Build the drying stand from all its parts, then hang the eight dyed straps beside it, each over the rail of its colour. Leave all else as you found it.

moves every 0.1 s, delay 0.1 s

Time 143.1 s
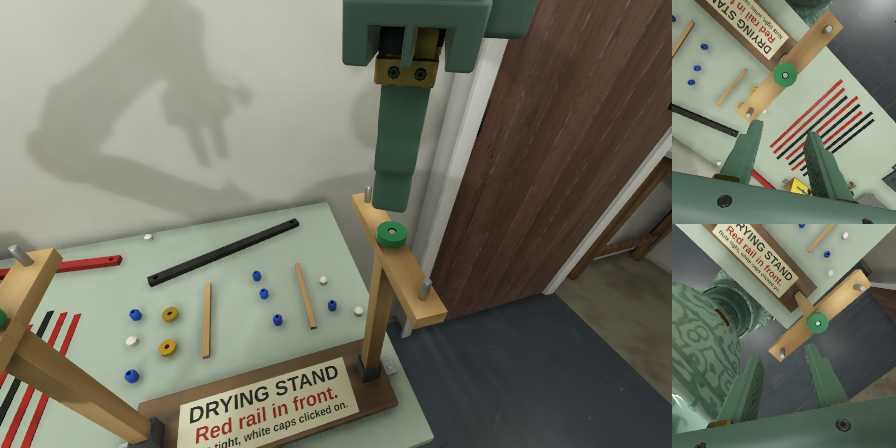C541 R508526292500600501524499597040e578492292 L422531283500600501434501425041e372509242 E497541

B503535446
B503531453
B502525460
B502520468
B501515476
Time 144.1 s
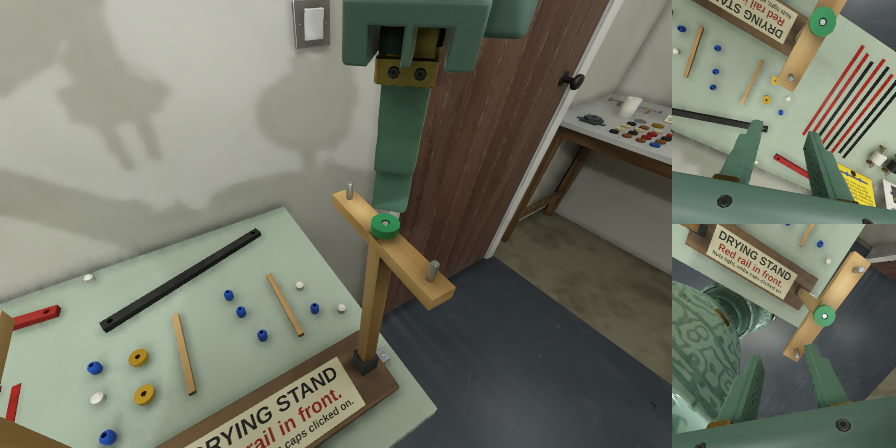C541 R508526292500600501524499597040e578492292 L422531283500600501434501425041e371509242 E497541

hold
L497509512499496499500
L494518524499491498500
L495525529499487498500
L496528530499484497500
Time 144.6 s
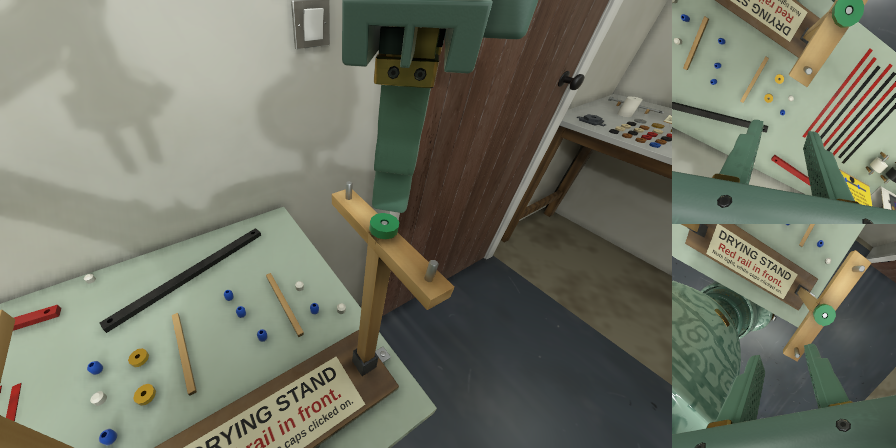C541 R508526292500600501524499597040e578492292 L420536290502600500441501419041e371511244 E497541

L498529530500482497500
L498530529501482497500
L498531529501482496500
L498530529500482496500
L499530529500483496500
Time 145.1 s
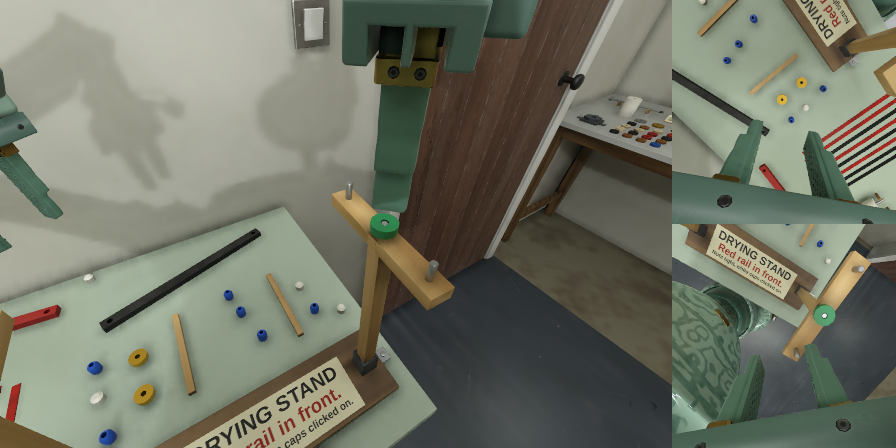C541 R508526292500600501524499597040e578492292 L418554308509600500474503404041e371521253 E497541

L499531528501483496500
L499532528501482496500
L499531528501482496500
L500531528501482497500
L500532528501482497500
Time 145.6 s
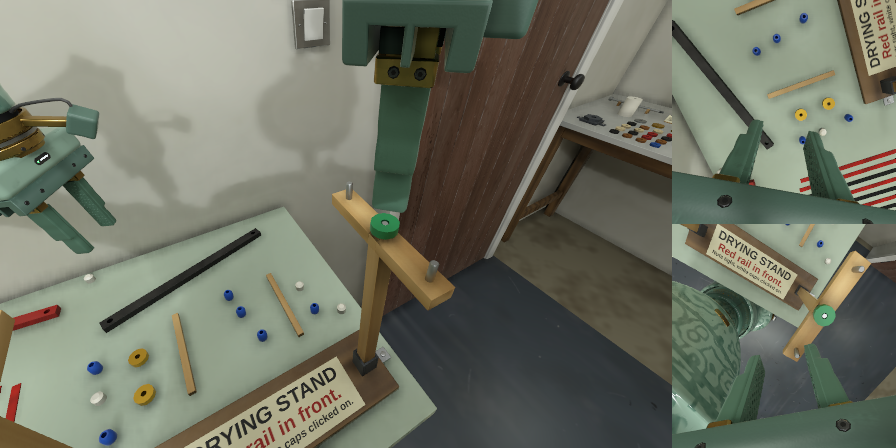C541 R508526292500600501524499597040e578492292 L417572323515599505507503400041e372530259 E497541

L500532528502483496500
L499531527502483496500
L499532527502482496500
L500532527502482496500
L500532527502483496500
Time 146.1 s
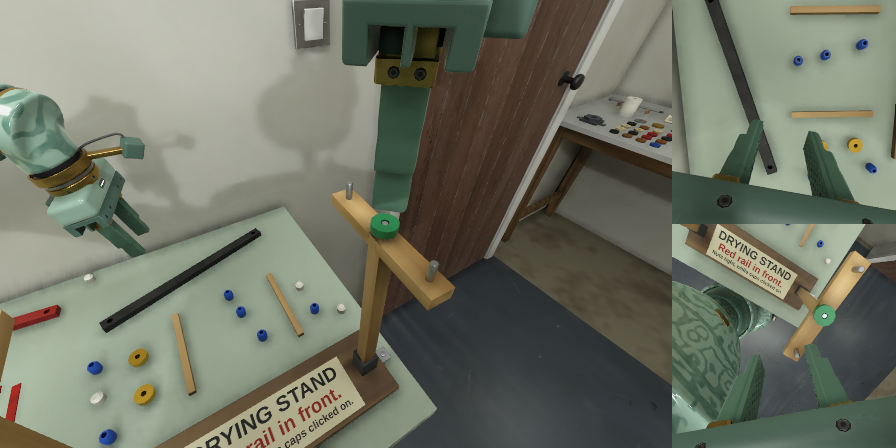C541 R508526292500600501524499597040e578492292 L416590338520597512539503408041e375539265 E497541

L499533527502483495500
L499534526502482495500
L499534526503482496500
L500536525503483496500
L500538524503484496500
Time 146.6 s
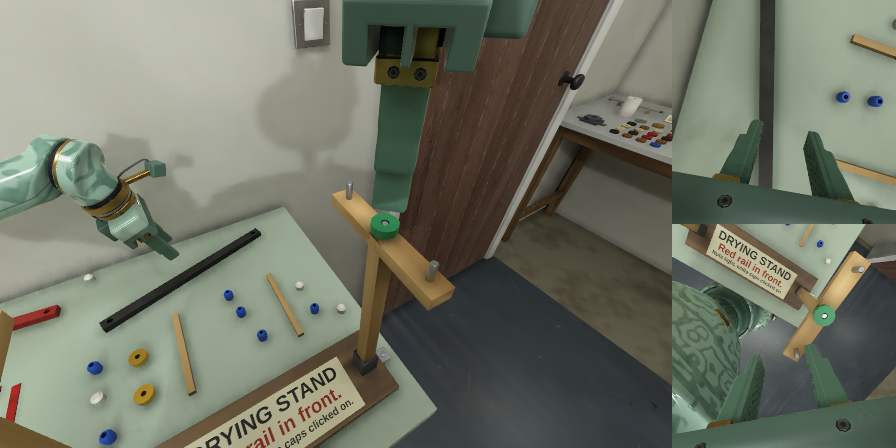C541 R508526292500600501524499597040e578492292 L415609353522595522567501426041e381550271 E497541

L500535517502488497500
L500529510502492498500
L500516504
hold
hold
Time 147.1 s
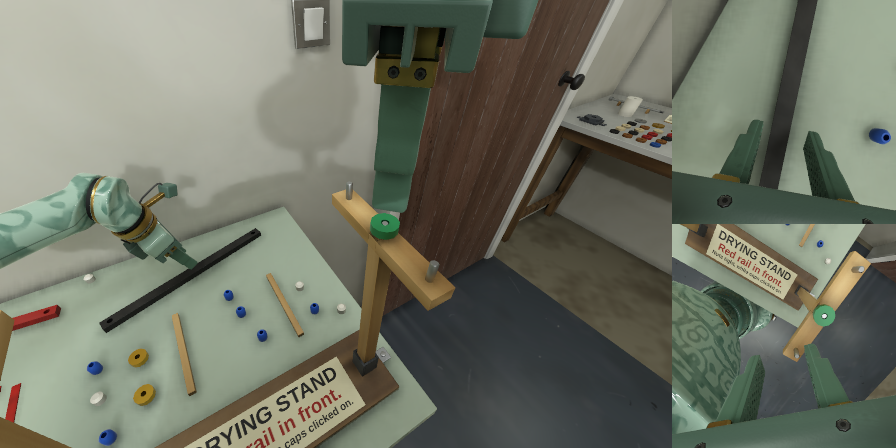C541 R508526292500600501524499597040e578492292 L415622358522594527576500435041e384557274 E497541

hold
L497510497
L495520495500500501500
L496518496
L498512498
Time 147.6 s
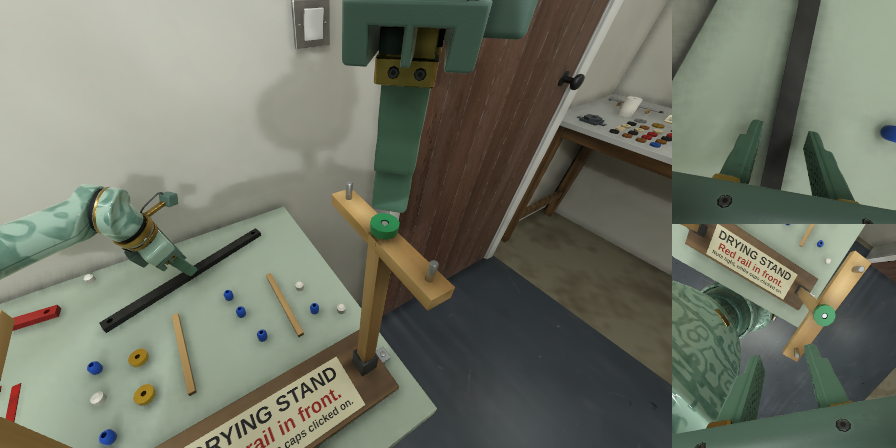C541 R508526292500600501524499597040e578492292 L414628356522594527576501435041e384560273 E497541

L500510499
L501511499
L500508500
L499504500
L500502500
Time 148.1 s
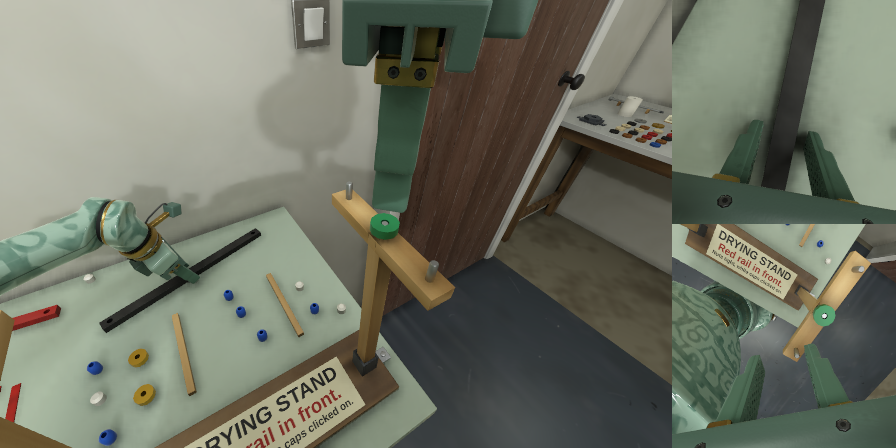C541 R508526292500600501524499597040e578492292 L413633356522594527576501435041e385562273 E497541

hold
hold
L500499499500500500460
hold
hold
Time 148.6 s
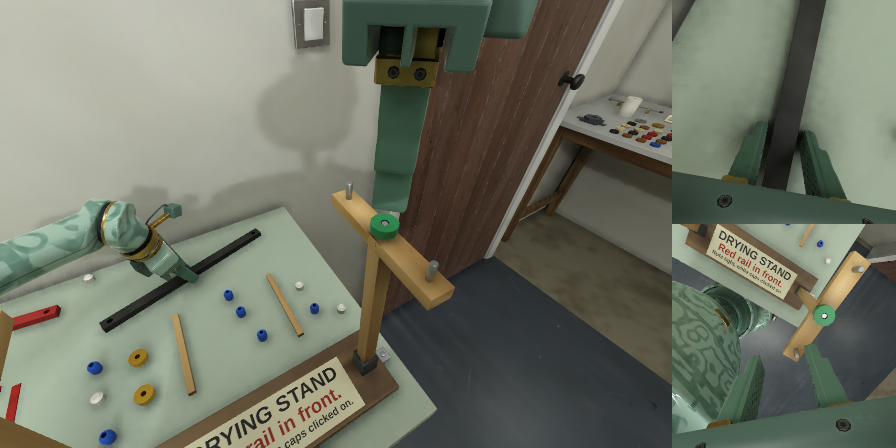C541 R508526292500600501524499597040e578492292 L414633356522594527576501435021e385562273 E497541

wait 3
E509501
E532503
E562507
E586510
E591511
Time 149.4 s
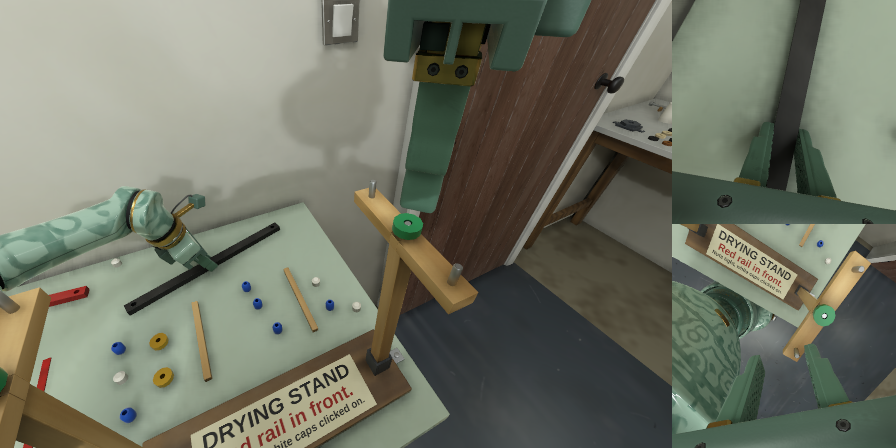C542 R518526291500600501540499592040e587492279 L435633369526594523564501424021e394562291 E506542

E575509
hold
hold
hold
hold
